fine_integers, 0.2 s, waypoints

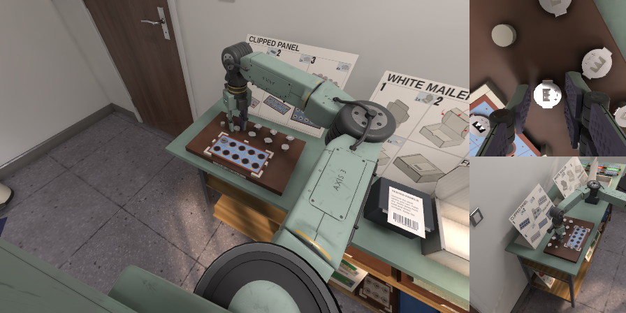R 742 211 53, 0 0 -100, 71 -70 0, 32. Base. Camera 228 27 517, 60 23 -77, 35 -94 0
74195,21125,5340,28957,12086,2,3224,0,0,0

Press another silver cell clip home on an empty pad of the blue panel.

74161,21182,5438,28961,12091,34,1657,-9,0,-1
